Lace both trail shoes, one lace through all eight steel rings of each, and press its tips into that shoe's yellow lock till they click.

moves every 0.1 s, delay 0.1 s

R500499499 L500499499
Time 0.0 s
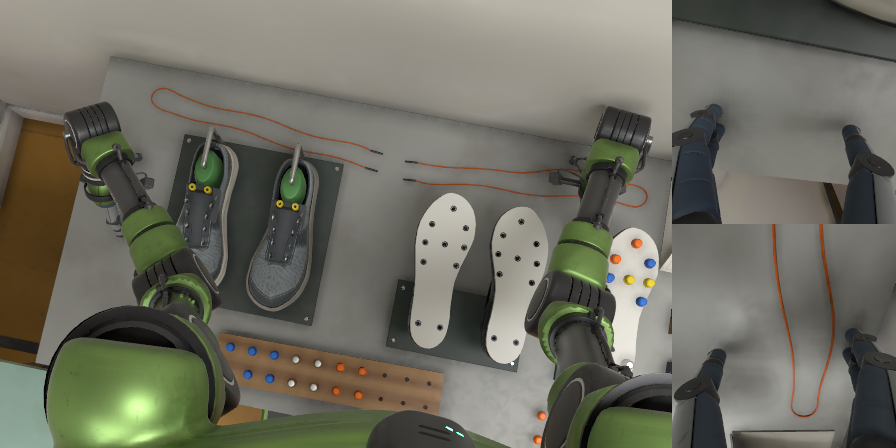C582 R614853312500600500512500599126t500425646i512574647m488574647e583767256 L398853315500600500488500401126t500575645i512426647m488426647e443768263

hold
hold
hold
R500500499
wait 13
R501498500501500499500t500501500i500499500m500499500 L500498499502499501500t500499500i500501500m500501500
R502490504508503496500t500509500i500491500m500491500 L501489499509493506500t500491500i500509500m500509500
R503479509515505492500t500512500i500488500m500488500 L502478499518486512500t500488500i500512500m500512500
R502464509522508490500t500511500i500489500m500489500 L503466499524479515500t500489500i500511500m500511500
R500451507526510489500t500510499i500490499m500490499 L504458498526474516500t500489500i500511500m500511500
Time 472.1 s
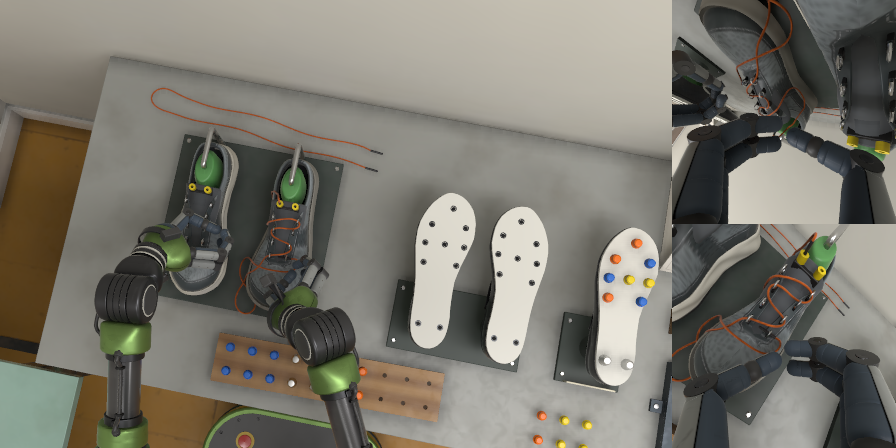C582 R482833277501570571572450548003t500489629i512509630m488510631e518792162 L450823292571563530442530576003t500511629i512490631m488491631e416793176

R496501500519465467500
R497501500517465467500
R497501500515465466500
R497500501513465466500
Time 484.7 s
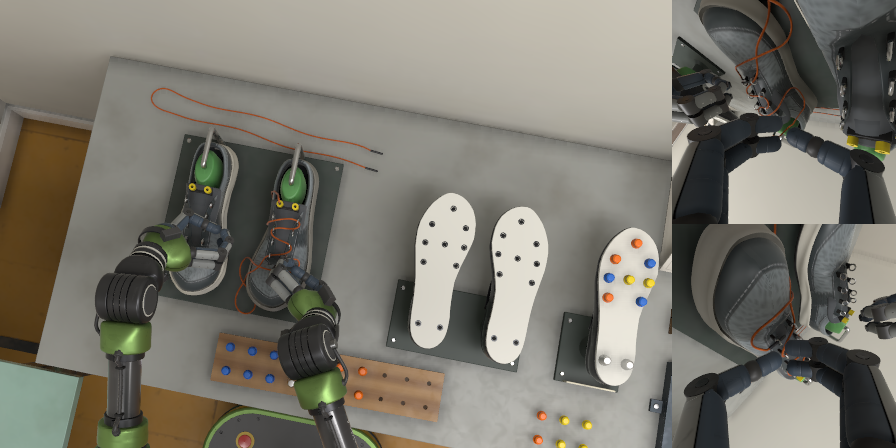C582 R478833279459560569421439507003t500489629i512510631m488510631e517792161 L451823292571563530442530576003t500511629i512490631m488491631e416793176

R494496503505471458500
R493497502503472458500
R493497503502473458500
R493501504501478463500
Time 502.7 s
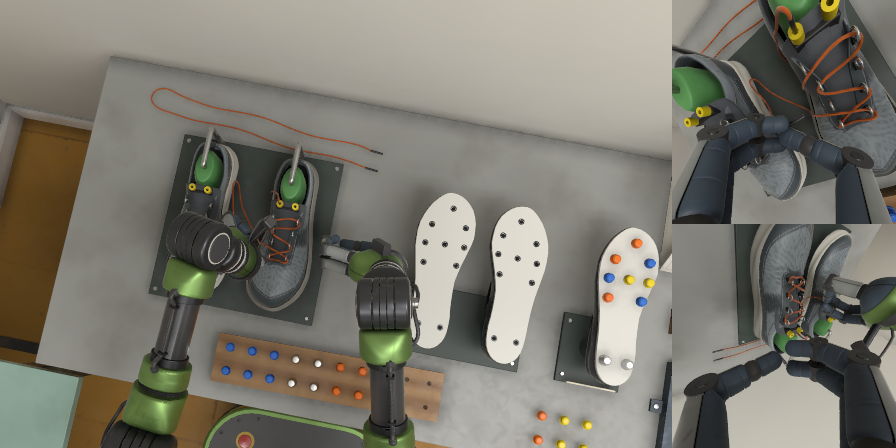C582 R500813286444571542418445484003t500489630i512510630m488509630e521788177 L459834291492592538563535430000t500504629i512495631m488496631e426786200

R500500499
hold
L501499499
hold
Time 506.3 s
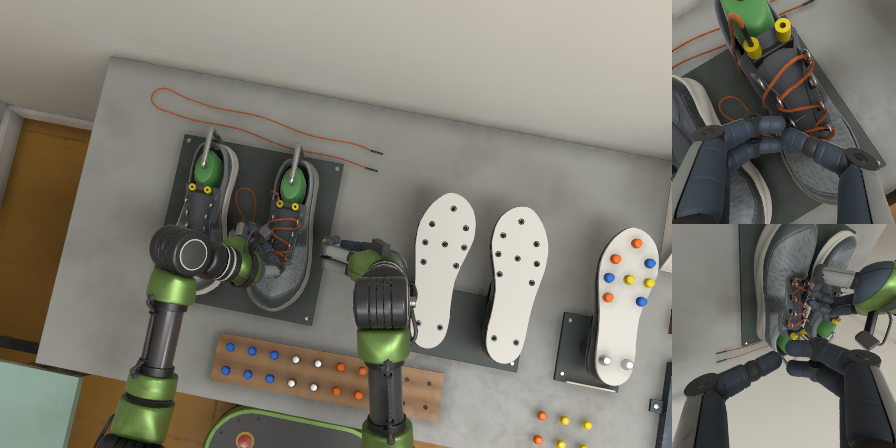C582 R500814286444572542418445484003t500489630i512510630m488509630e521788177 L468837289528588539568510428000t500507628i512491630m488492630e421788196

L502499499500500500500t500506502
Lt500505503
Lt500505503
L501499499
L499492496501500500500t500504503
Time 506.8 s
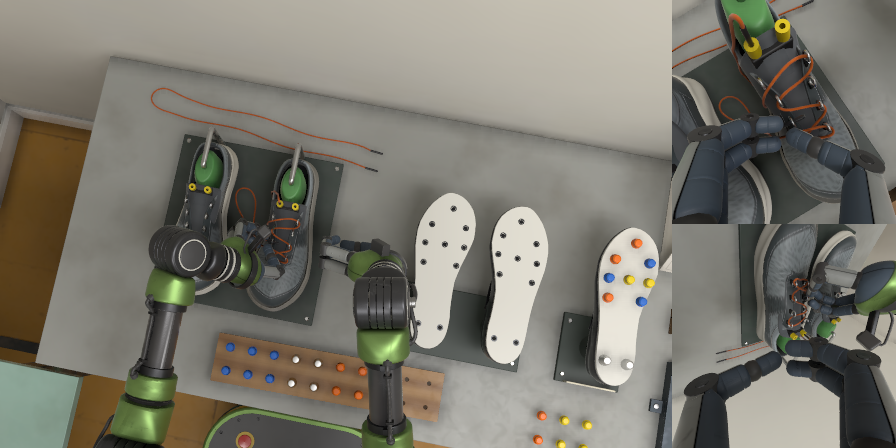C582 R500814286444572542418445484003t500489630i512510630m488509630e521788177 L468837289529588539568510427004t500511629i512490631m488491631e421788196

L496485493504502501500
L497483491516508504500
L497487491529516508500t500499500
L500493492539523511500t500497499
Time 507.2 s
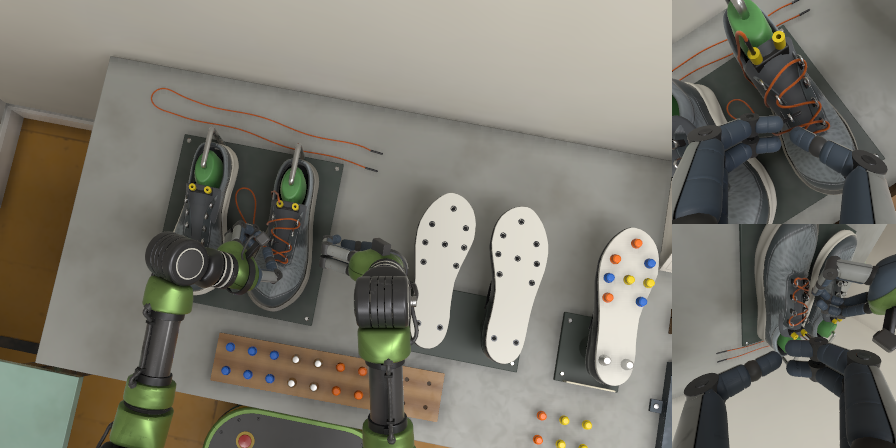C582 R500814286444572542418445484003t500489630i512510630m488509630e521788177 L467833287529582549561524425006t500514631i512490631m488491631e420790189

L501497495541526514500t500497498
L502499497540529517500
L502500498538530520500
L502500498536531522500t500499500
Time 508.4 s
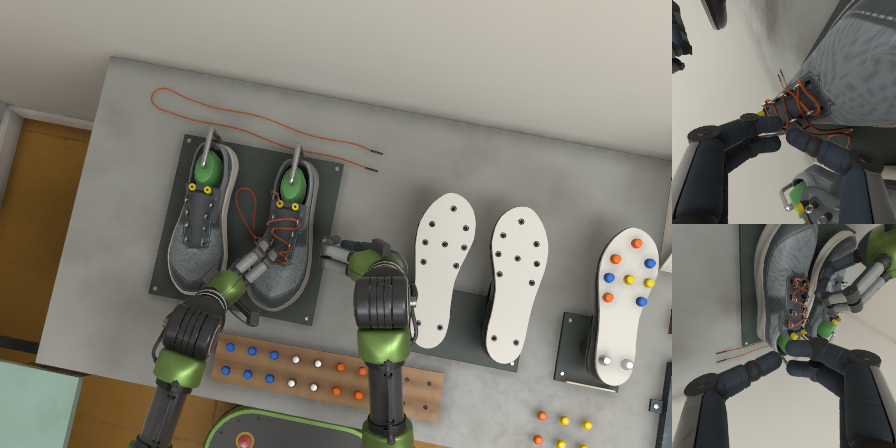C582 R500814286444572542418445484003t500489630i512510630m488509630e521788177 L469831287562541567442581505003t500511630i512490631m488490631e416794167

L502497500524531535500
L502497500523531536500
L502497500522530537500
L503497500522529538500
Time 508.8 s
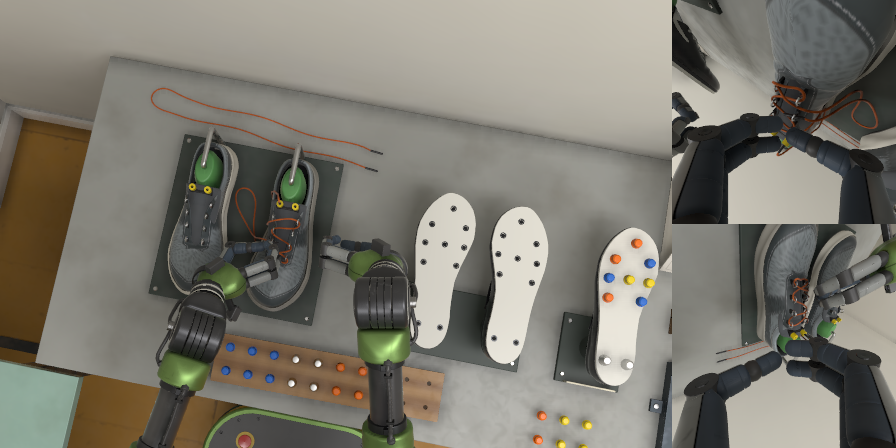C582 R500814286444572542418445484003t500489630i512510630m488509630e521788177 L470830287565552555424544548003t500511630i512490631m488490631e416794167

L503498500521528537500
L505500501518524533500
L506503503514518527500
L505503502509511517500
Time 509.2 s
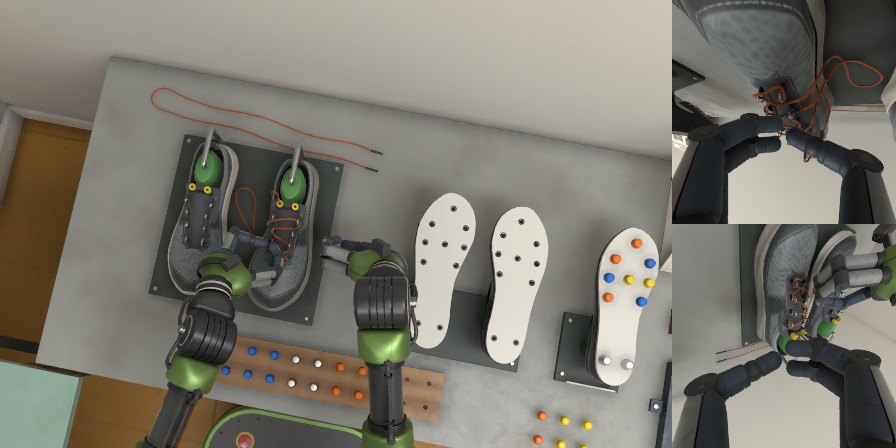C582 R500814286444572542418445484003t500489630i512510630m488509630e521788177 L471831288556566549434501575003t500511630i512490631m488490631e416794168

hold
hold
hold
L503503500498501502500
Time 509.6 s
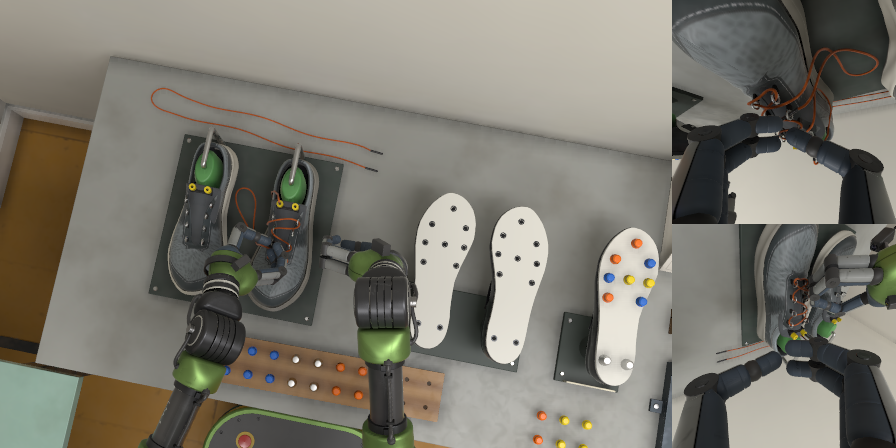C582 R500814286444572542418445484003t500489630i512510630m488509630e521788177 L472831288554569549437493578003t500511630i512490631m488490631e416794168

L505506501496502504500
L507509503496502504500
L507509504
L505506503499501501500
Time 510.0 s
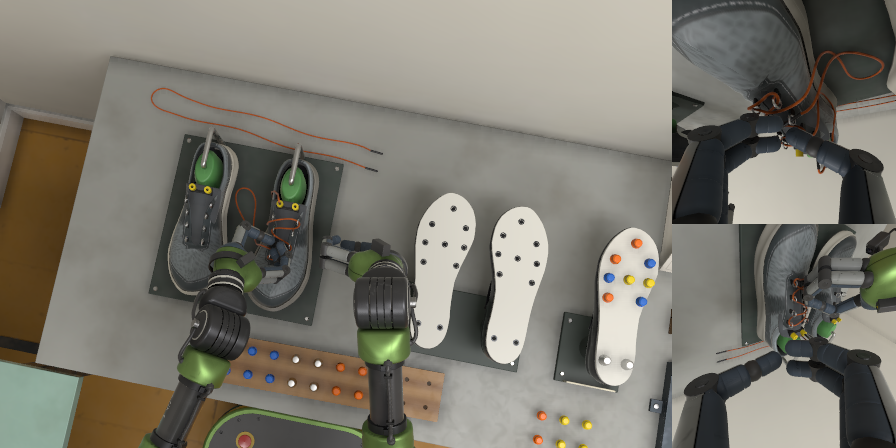C582 R500814286444572542418445484003t500489630i512510630m488509630e521788177 L474834289552572545439494579003t500510629i512490631m488490631e418793172

hold
hold
hold
Lt500496500i500504500m500504500
L499501499i500505500m500505500
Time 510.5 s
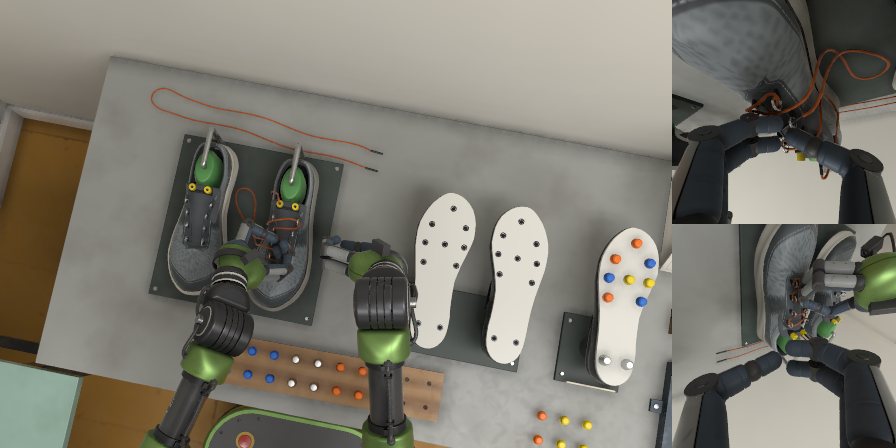C582 R500814286444572542418445484003t500489630i512510630m488509630e521788177 L474834290552573545440494580002t500510629i512490631m488491631e418793173

Lt500496500i500505500m500505500
Lt500495500i500505500m500505500
Li500505500m500505500
Lt500495501i500501500m500505500
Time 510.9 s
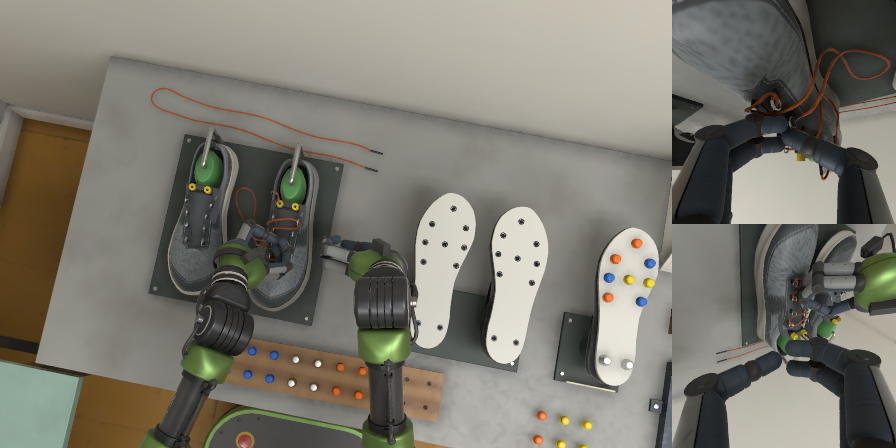C582 R500814286444572542418445484003t500489630i512510630m488509630e521788177 L474835290552573545440494580000t500506629i512495631m488496631e418793173

Lt500498499i500502498m500502499
Lt500496497i500505497m500504497
Lt500496497i500506497
Lm500505497
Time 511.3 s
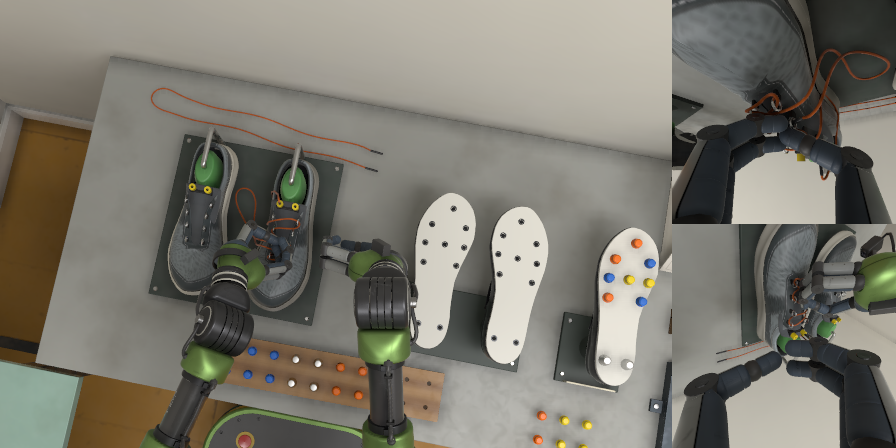C582 R500814286444572542418445484003t500489630i512510630m488509630e521788177 L474835290552573545440494580000t500504629i512496632m488497631e418793173

Lt500495497
Lt500496498m500504498
hold
hold
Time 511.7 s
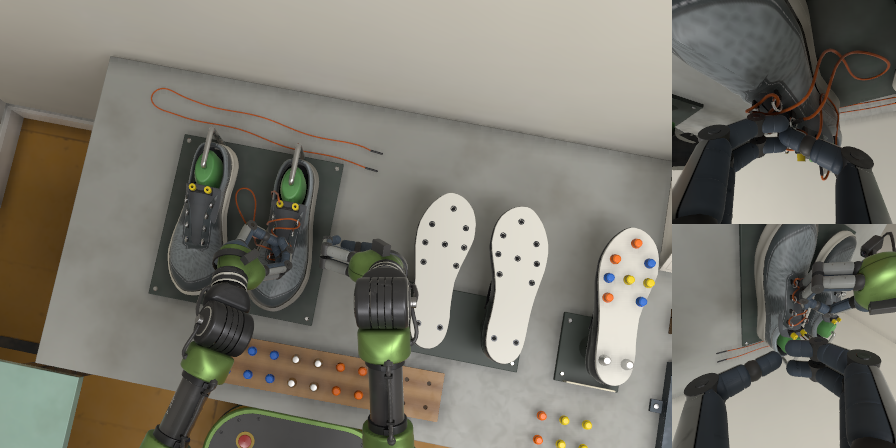C582 R500814286444572542418445484003t500489630i512510630m488509630e521788177 L474835289552573545440494579000t500504629i512496632m488497631e418793172

hold
hold
hold
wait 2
R508493497499509512500t500499500i500501500m500501500 L502500497500509496500
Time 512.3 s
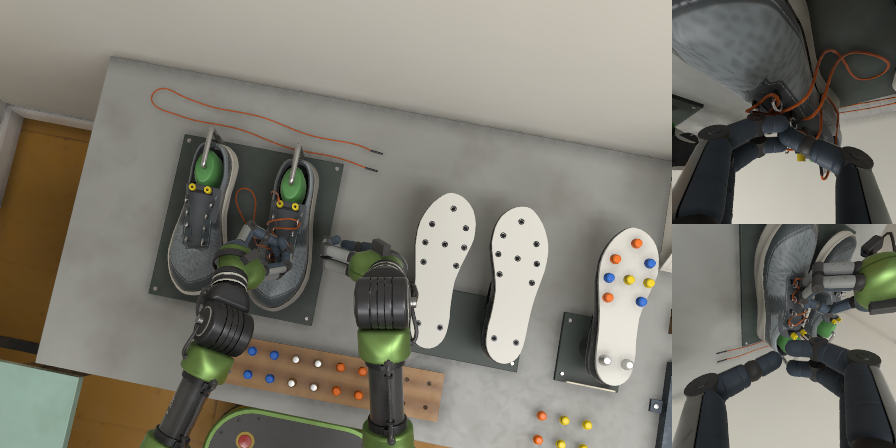C582 R500814286444572542418445484003t500489630i512510630m488509630e521788177 L474835289552573545440494579000t500504629i512496632m488497631e418793172

R517488495498519524500 L506498494500517491500
R525483492498526534500 L512494492499516487500
R526482492498528536500m500501500 L517490491497510485500
R526481491497527537500 L517486492493503480500
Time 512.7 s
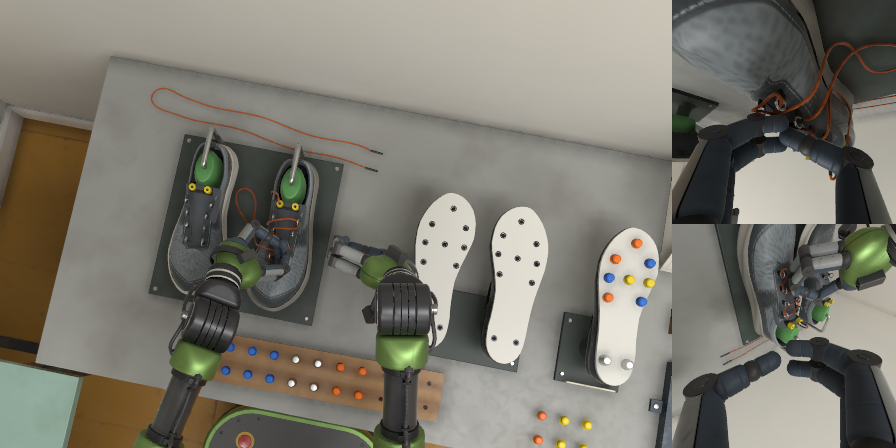C582 R505810285437556553434425502005t500488630i512511630m488510630e525790172 L477834288565568536452500588000t500504630i512496632m488497631e417793172

R525481492497527537500 L514482494489499475500t500496498
R522480492497527538500 L510478496487497471500t500497499i500504498m500503499
R519479491496526538500 L508474498486497470500
R516477491495524538500 L506469499485497470500i500504497
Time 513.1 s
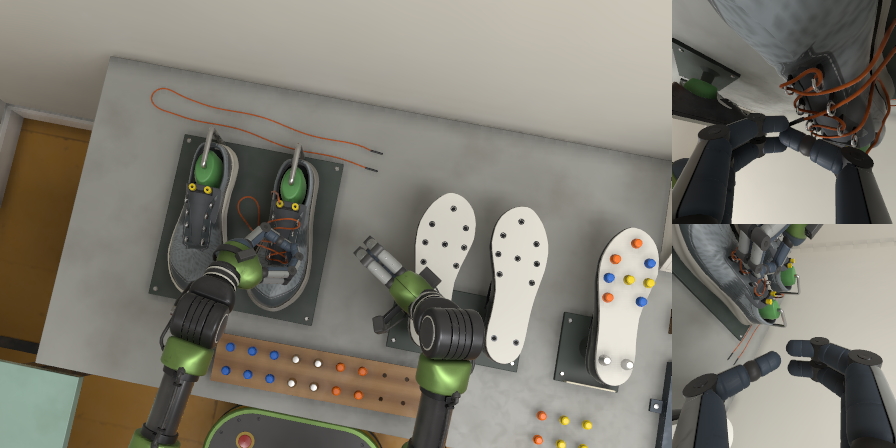C582 R514803283438531572477405521005t500488630i512511630m488510630e528792164 L482827286582550529455524586000t500504630i512496632m488497631e417793172

R513476491494523539500 L504464500485498470500t500497498m500503498
R510475491493521540500 L502458503485499471500
R506473491493520541500 L499452505484501471500
R502471490492518542500 L496444507485503474500
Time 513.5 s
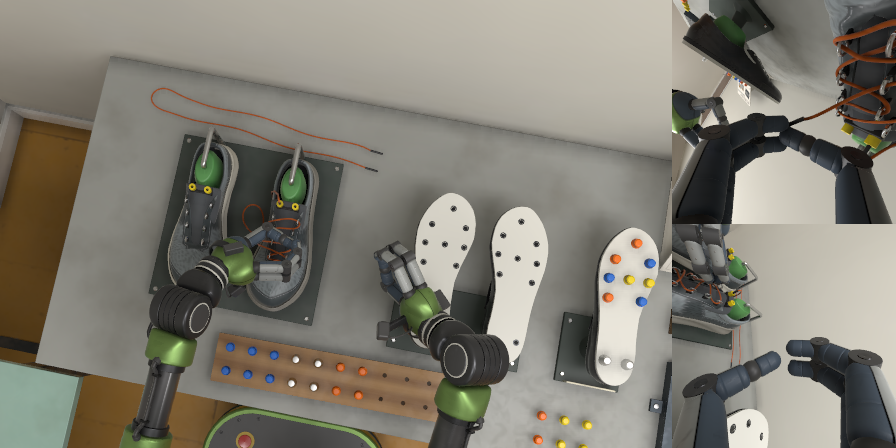C582 R519794281451512586528408528005t500488630i512511630m488510630e527793156 L484814286594523525466553578000t500504630i512496632m488497631e417793175

R499469490491516543500 L495438508486506477500
R496468489490512543500 L500434506489510485500
R493467489489509544500 L507433503493513492500
R491465489488504544500 L514432500496516499500
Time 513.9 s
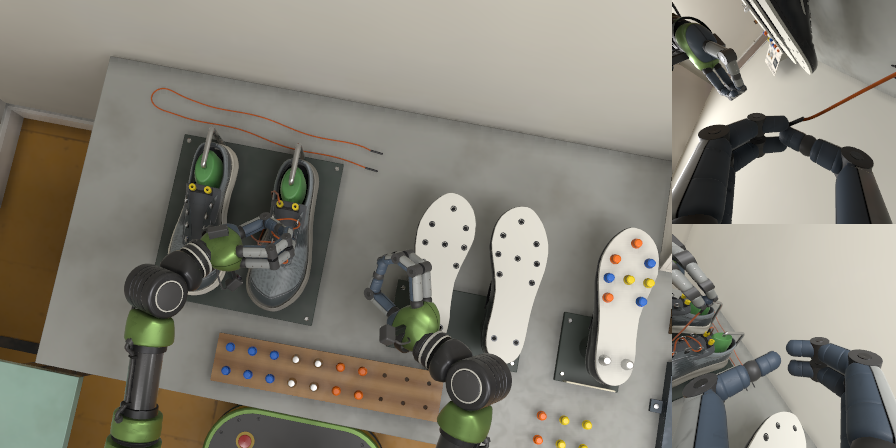C582 R519783278465501594573438528005t500488630i512511630m488510630e525793150 L483793289599502516487571570000t500504630i512496632m488497631e418792185

R491465489487501544500 L518432498498517502500
R491464489486497543500 L519432497499518503500
R492465490485494543500 L519433497499518503500
R492464490485491542500 L518433497499516503500
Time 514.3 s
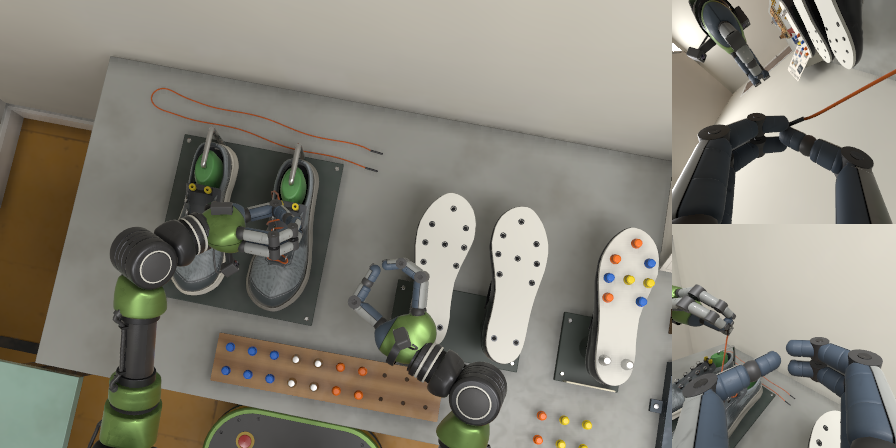C582 R516771274466500594593488534005t500488630i512511630m488510630e525794149 L489770288600504496500572569000t500504630i512496632m488497631e421786201

R492465490484488541500 L518435497499514502500
R492465490484485540500 L516441497499510502500
R492465491484483539500 L514448497499508501500
R490465494483480538500 L511457497
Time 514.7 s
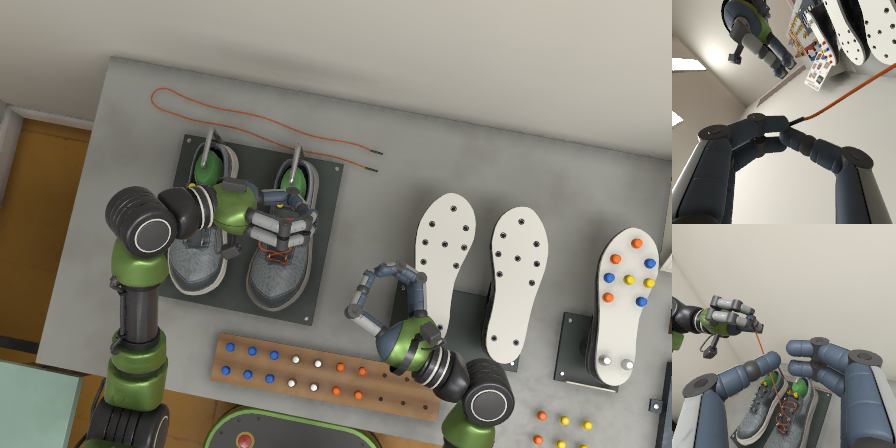C582 R513759271453500588581540543005t500488630i512511630m488510630e526793152 L495749287598506481509574567000t500504630i512496632m488497631e425778216

R485467500484479535500 L508467497
R477474513488482527500 L504483498500501500500
R471481525493488517500 L501496499
R469489529497494508500 L499502499
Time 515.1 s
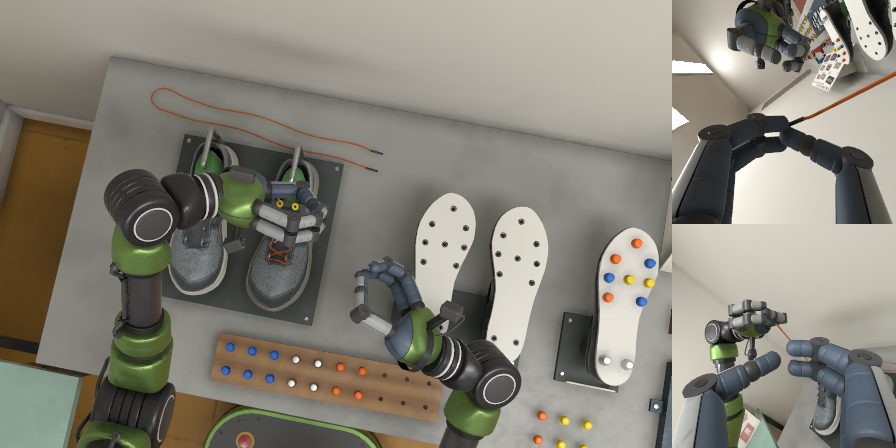C582 R507749273435493576548574547005t500488630i512511630m488510630e528792161 L498739287597507478510574567000t500504630i512496632m488497631e427775221

R474493526
R483497516
hold
hold
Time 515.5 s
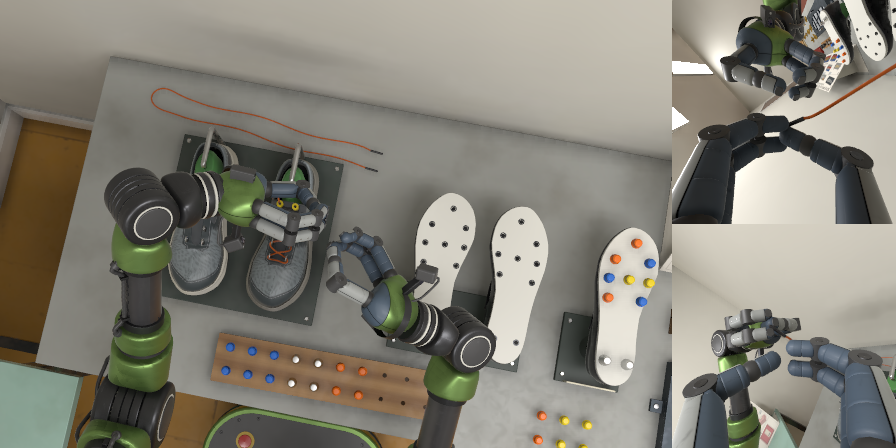C582 R499747281433492574543577547005t500488630i512511630m488510630e528791167 L498739287597506477511574567000t500504630i512496632m488497631e427775220

hold
hold
hold
hold
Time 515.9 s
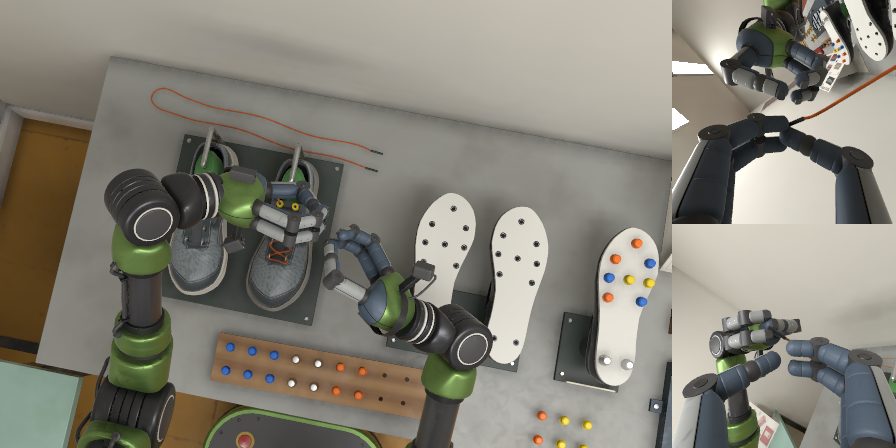C582 R499747281433492574544576547005t500488630i512511630m488510630e528791167 L498739287597506477511574567000t500504630i512496632m488497631e427775220

hold
hold
hold
hold
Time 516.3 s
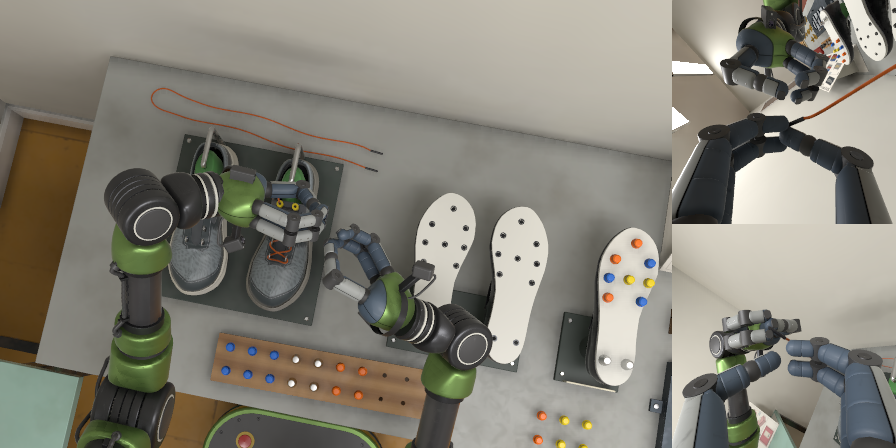C582 R499747281433492574544576547005t500488630i512511630m488510630e528791167 L498739287597506477511574567000t500504630i512496632m488497631e427775220

hold
hold
hold
hold
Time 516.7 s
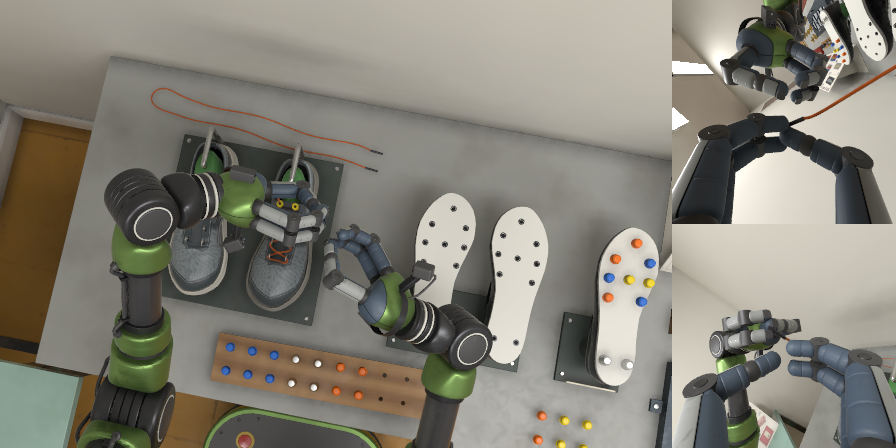C582 R499747281433492574544576547005t500488630i512511630m488510630e528791167 L498739287597506477511574567000t500504630i512496632m488497631e427775220

hold
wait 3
R499499503504494500500
R498499507509488500500
R497500510513483500500
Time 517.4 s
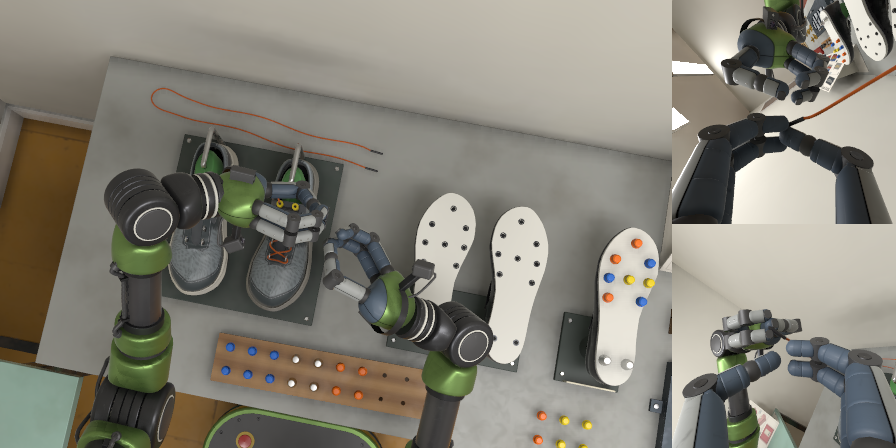C582 R498747282429489570541574553005t500488630i512511630m488510630e529790171 L498739287597506477511574567000t500504630i512496632m488497631e427775220

R496500511514482500500 L500500500
R493499511510486500500
R490497510507491500500
R490496506
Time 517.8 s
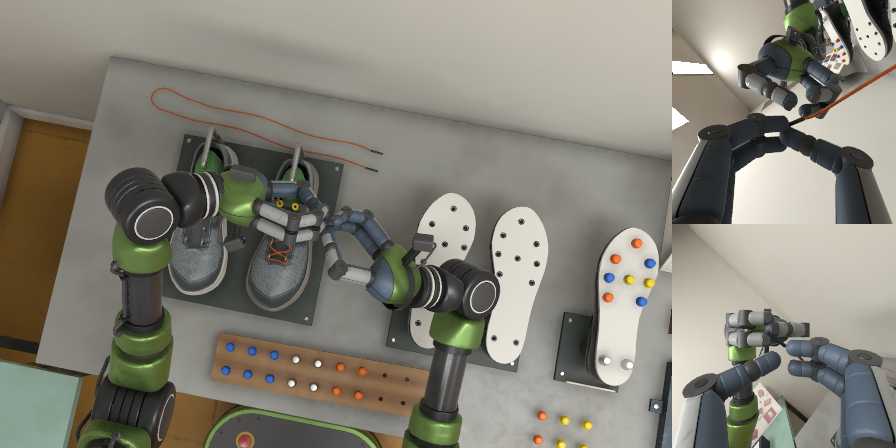C582 R496747286419480555530567568005t500488630i512511630m488510630e531785183 L498740287597506477510574567000t500504630i512496632m488497631e427775220

hold
hold
Rt500504500i500496500m500496500
Rt500505500i500495500m500495500
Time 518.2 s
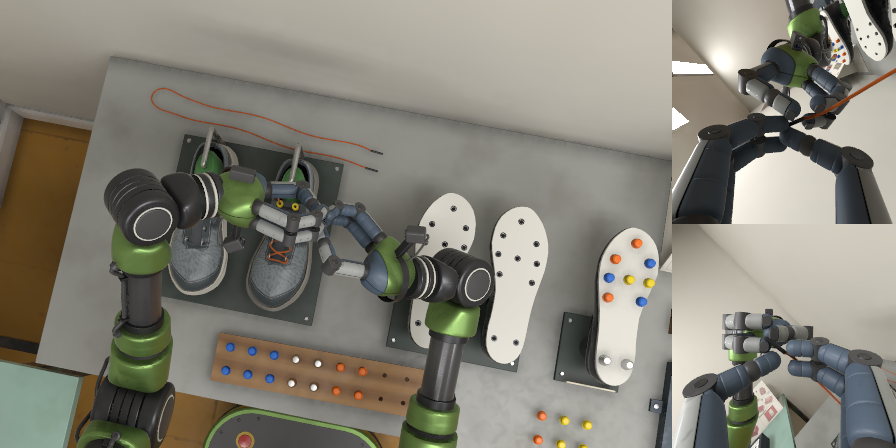C582 R494746286418480553529566570004t500489630i512510630m488510630e530784185 L498739287597506477511574567000t500504630i512496632m488497631e427775220

Rt500505500
Rt500505500i500495500m500495500
R500500498t500505500i500495500m500495500
Rt500501500i500499500m500495500
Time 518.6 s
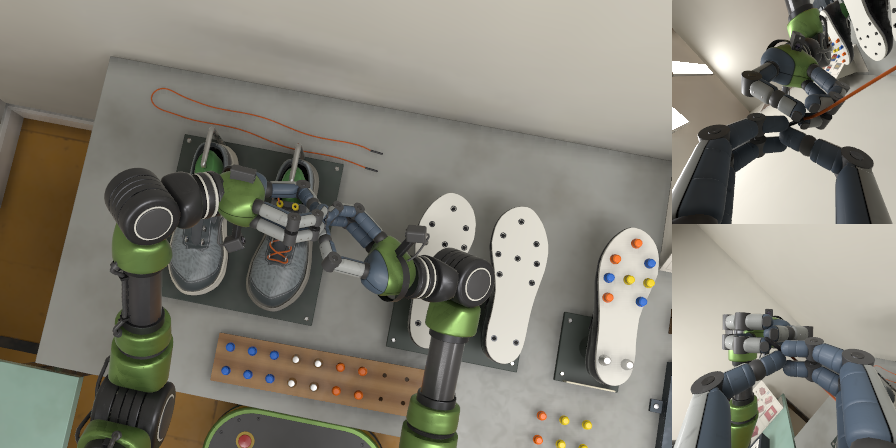C582 R494746287418480553529566570000t500494630i512506631m488505631e531784185 L498740287597506477511574567000t500504630i512496632m488497631e427775220

Rt500502499i500498499m500499499
Rt500505497i500496498m500497498
hold
Rt500505497i500496498
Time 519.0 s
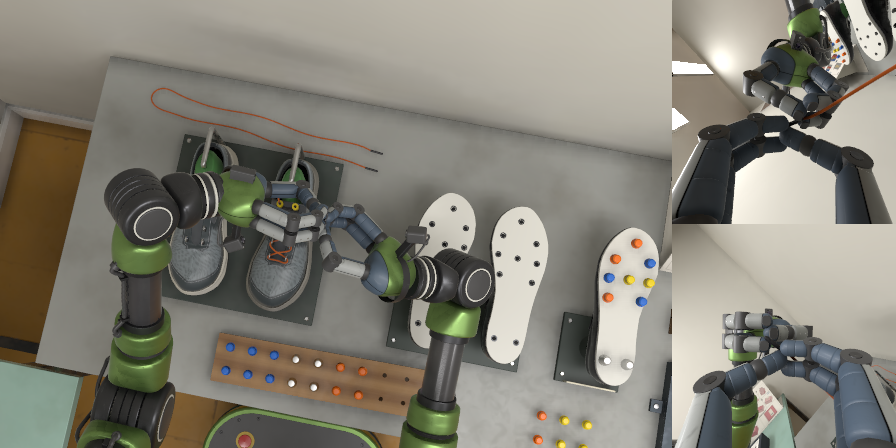C582 R495746286418480553529566570000t500495630i512505632m488504631e531784185 L498740287597506477511574567000t500504630i512496632m488497631e427775220

hold
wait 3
R499499499
hold
hold
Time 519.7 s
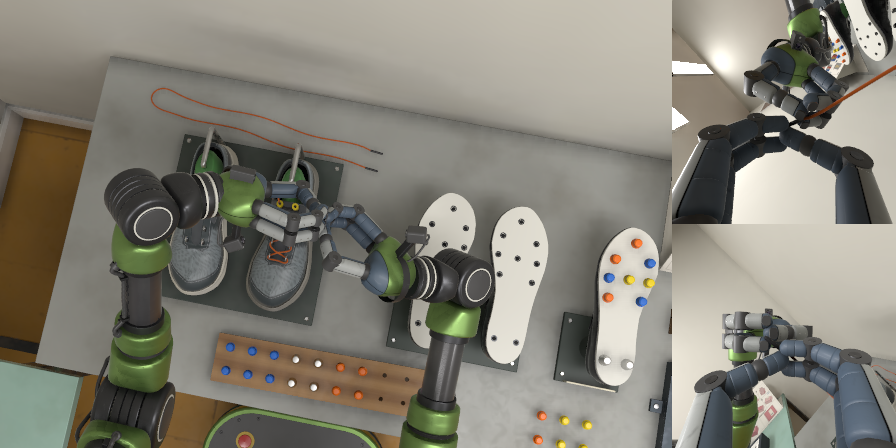C582 R495746286418480553529566570000t500496629i512505632m488504631e531784185 L498740287597506477511574567000t500504630i512496632m488497631e427775220

R499499498 Lt500498499i500503498m500502499
Lt500501499i500500498m500499499
Lt500505500i500496498m500495499
Lt500506500i500495498m500494499
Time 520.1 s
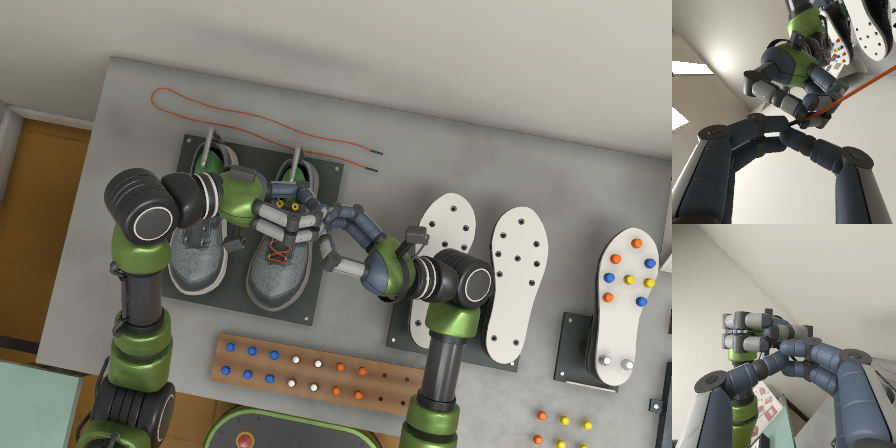C582 R494746286418480553529566570000t500496629i512505632m488504631e530784185 L498739287597506477511574567000t500505629i512495632m488496631e427775220

Lt500506501i500495499
L499499499t500504500
Lt500502500
Li500500501
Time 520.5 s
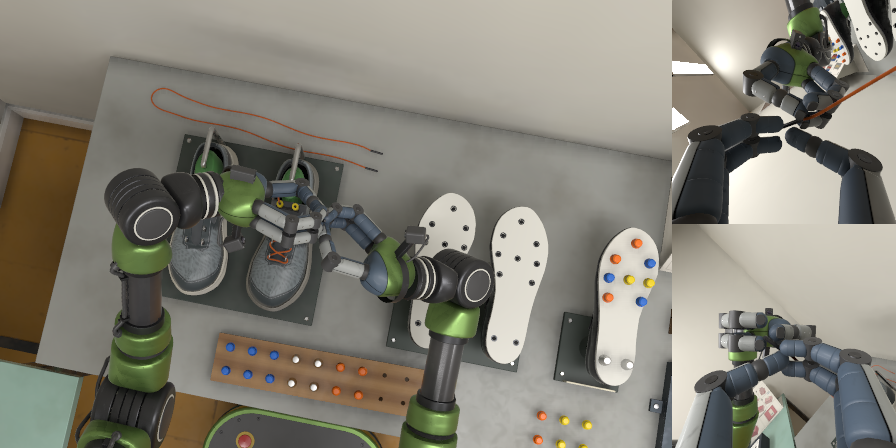C582 R494746286418480553529566570000t500496629i512505632m488504631e530784185 L498739287597506477511574567003t500511629i512490631m488491630e427775220

Li500501500
hold
R502501499499500498500 L495499500
R507505499499500495500 L486499502t500499500
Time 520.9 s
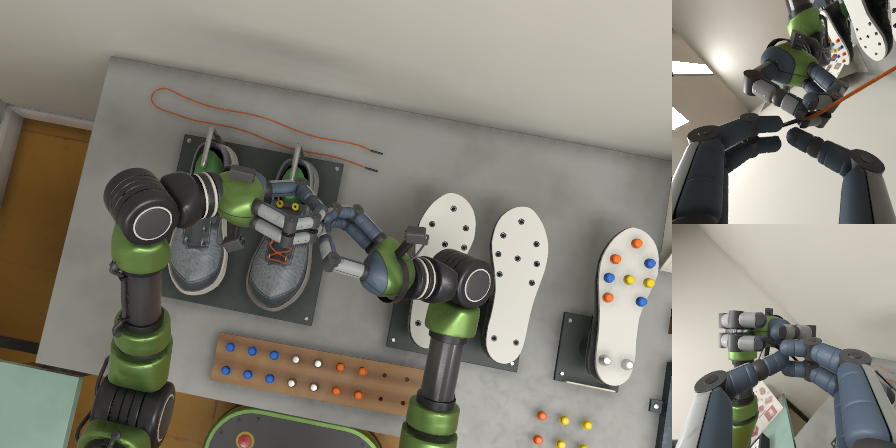C582 R494746286418480553529566570000t500496629i512505632m488504631e530784185 L498739287597506477511574567003t500511629i512490631m488491631e427775220

R506511507497501489500 L474502505501498501500
R500518520496502481500 L464508507502494502500
R493526530493503474500 L457517508504490504500
R491535533491504469500 L453528509505486506500
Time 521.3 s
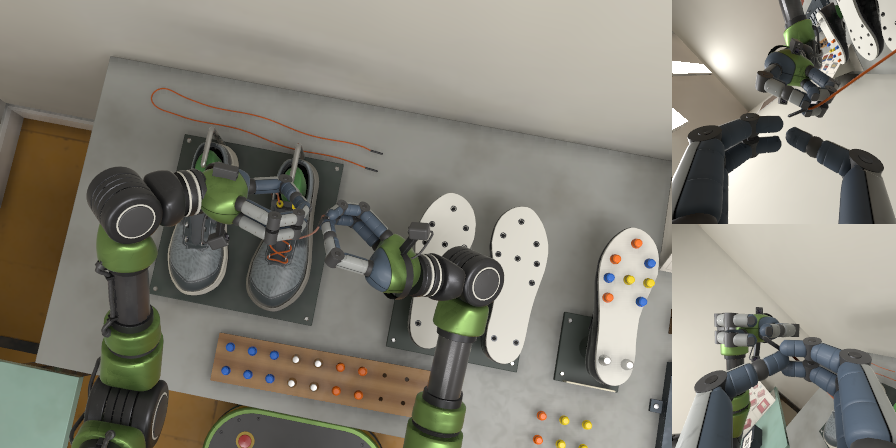C582 R495751290417494555539563567000t500496629i512505632m488504631e532782189 L489741289598508481507573568002t500510629i512491631m488491631e422777219

R493543527488504466500 L454538509505484508500
R496550519487505465500 L459548508503485509500
R499554513487505465500 L466555507500487511500
R500557509487505466500 L473560506497490512500
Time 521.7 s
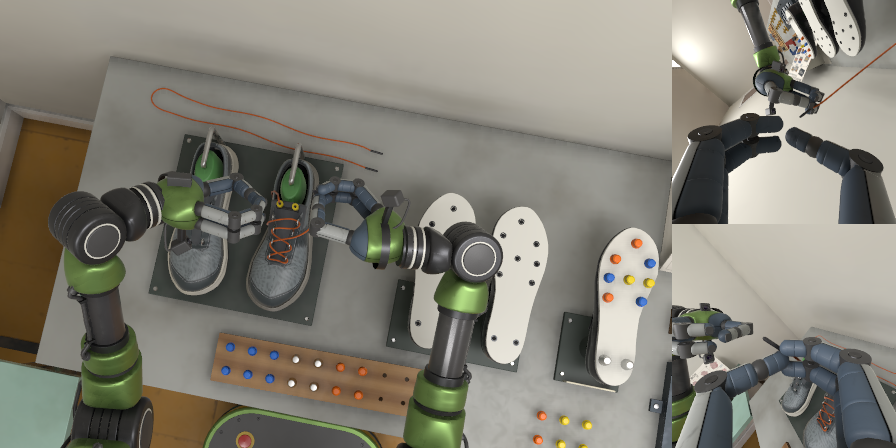C582 R493767300425533557565550557000t500496629i512505632m488504631e532778195 L474755293598518499488570571002t500510629i512491631m488491631e417783209

R501558508486505466500 L478563506495492513500
R500560508486505466500 L481565506494493513500
R500560508486505465500 L482565506494493513500
R499560505486505465500 L482565505494493513500
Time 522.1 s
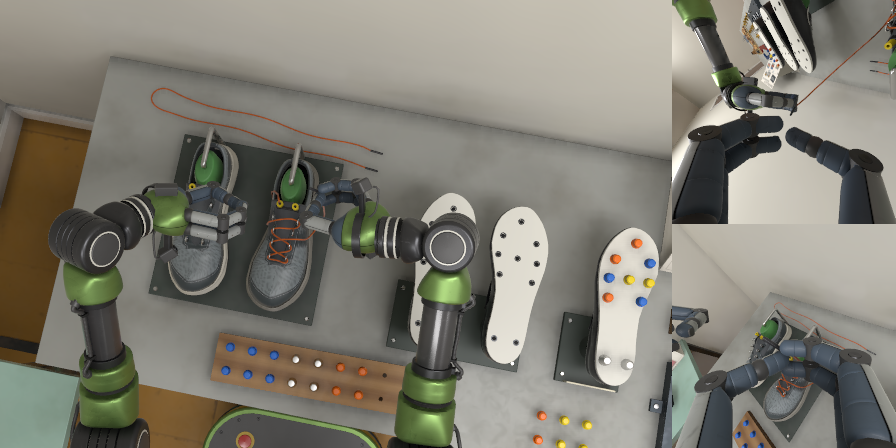C582 R493789303448567553584528547000t500496629i512505632m488504631e528776199 L466777295594532507471571565002t500510629i512491631m488491631e416786202

R499557500488505465500 L482563505494493512500
R500556492489505465500 L482562505495493512500
R500554480492504464500 L484557504495493511500
R500551468494503463500 L486550503496494511500
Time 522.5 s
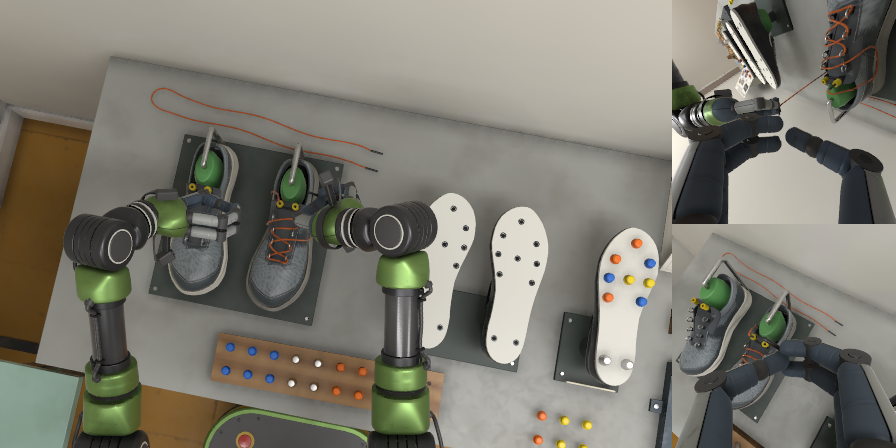C582 R494810303484588544592497540000t500496629i512505632m488504631e521776200 L459800298588546512456570556002t500510629i512491631m488491631e416788198

R497547463496502466500 L488542502496495509500
R492543468498501472500 L491533502497496507500
R487538478499501481500 L494523501498498505500
R484532490 L497512501
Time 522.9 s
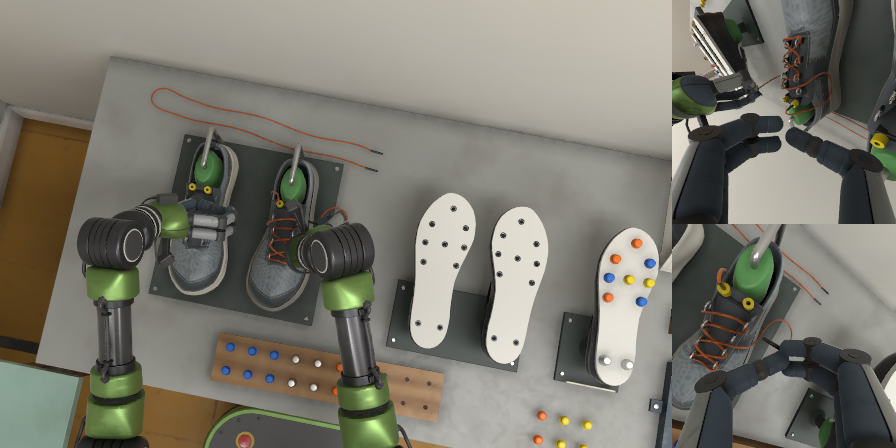C582 R493826292519589540585464539000t500496629i512505632m488504631e513781191 L455814299583555514447568550002t500510629i512491631m488491631e416788197

R487522497
R492511500
hold
hold
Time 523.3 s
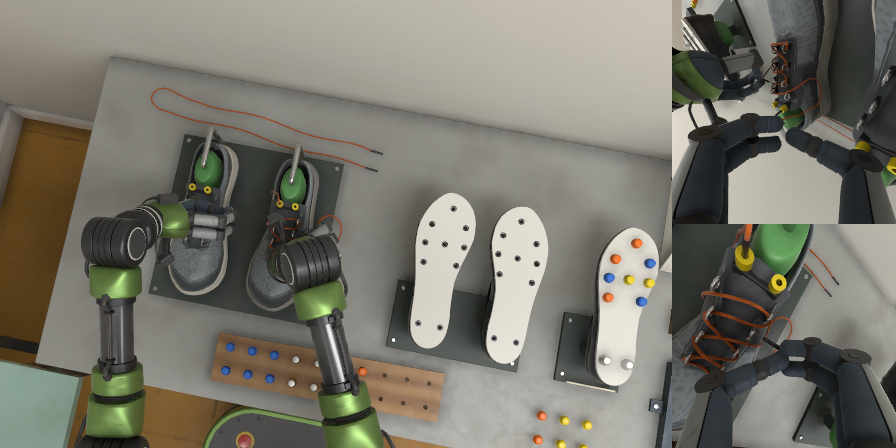C582 R489833291524588540583460539000t500496629i512505632m488504631e511780191 L454817299582556514445567550002t500510629i512491631m488491631e416788197

R500499498
hold
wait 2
R500500499502498500500
R499500499504496500500
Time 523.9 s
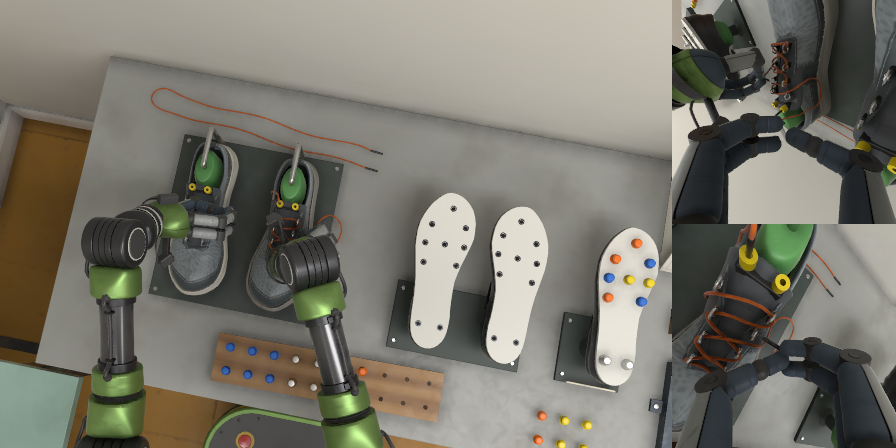C582 R489834290524588540583460539000t500496629i512505632m488504631e512781191 L454816299582556514445567550002t500510629i512491631m488491631e416788197

R498500499
R496499500
R495499500
R494499500501500500500
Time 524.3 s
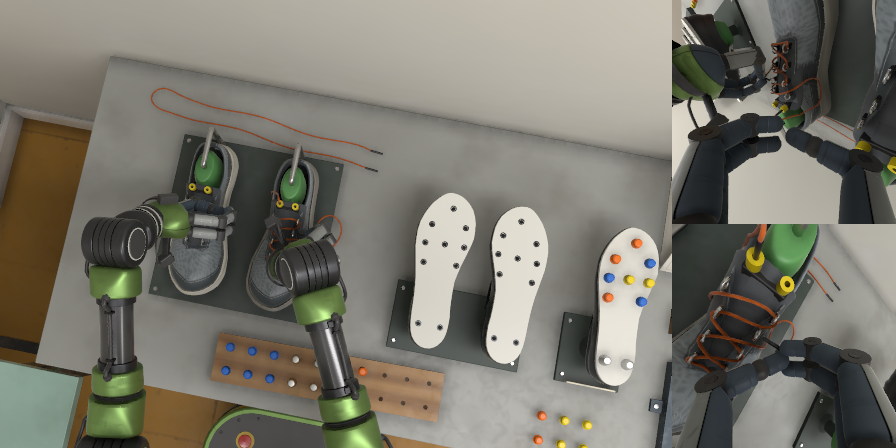C582 R488834291523587544582459540000t500496629i512505632m488504631e511781190 L454816299582556514445567550002t500510629i512491631m488491631e416788197

R496499500
hold
hold
hold
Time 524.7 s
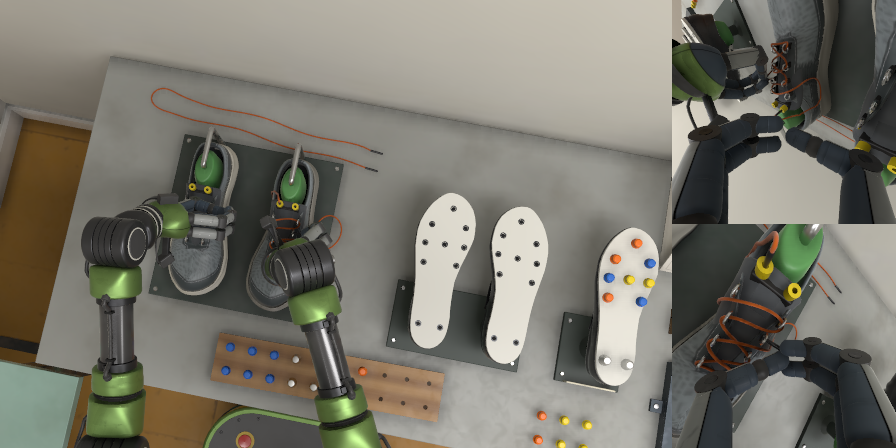C582 R487834291523587544582458540000t500496629i512505632m488504631e511781189 L454816299582556514445567550002t500510629i512491631m488491631e416788197

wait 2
R501499499
hold
R502499499
hold
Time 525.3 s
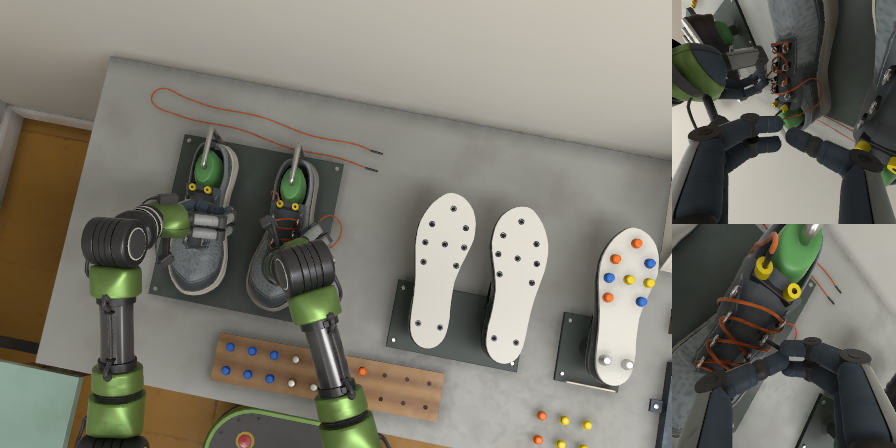C582 R487834291523587544582458540000t500496629i512505632m488504631e511781189 L454816299582556514445567550002t500510629i512491631m488491631e416788197

hold
hold
R498500500502499506500
R496501500503499512500
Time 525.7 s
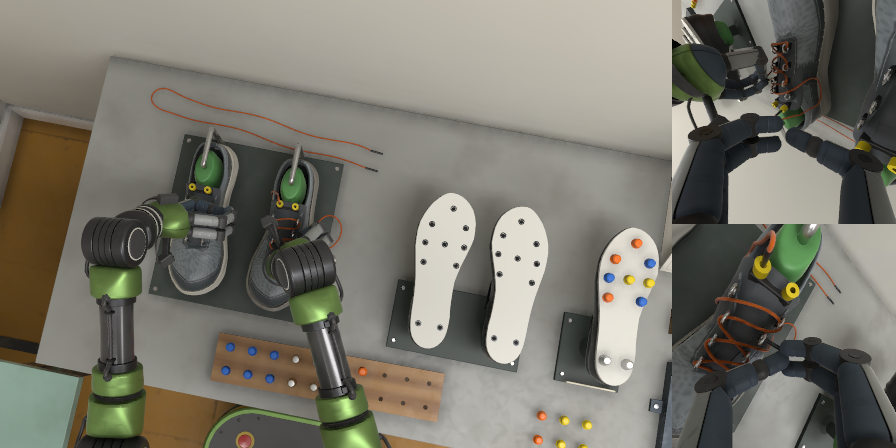C582 R487834291522587545582458540000t500496629i512505632m488504631e511781189 L454816299582556514445567550002t500510629i512491631m488491631e416788197

R495502500505498516500
R494502500505498518500
R494501501506499519500
R494501501506499518500
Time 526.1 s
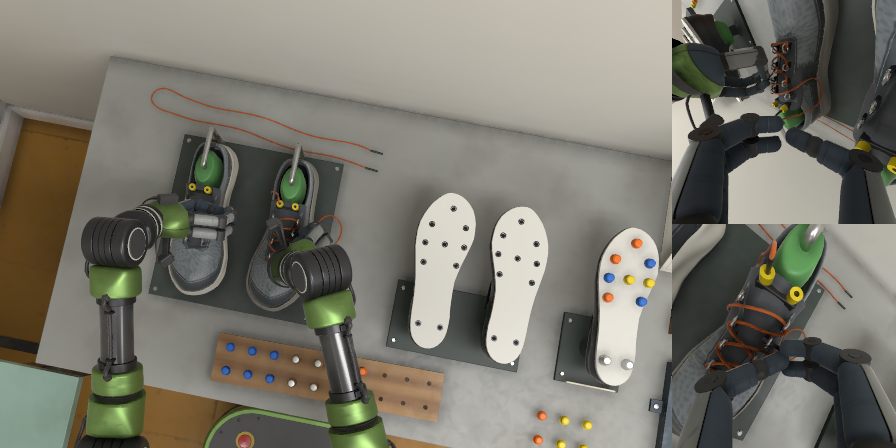C582 R485834292505587549587472540000t500496629i512505632m488504631e515783186 L454816299582556514445567550002t500510629i512491631m488491631e416788197

R496500500505500513500
hold
Rt500501499i500498498m500499499
R500499499t500496500i500502499m500503500
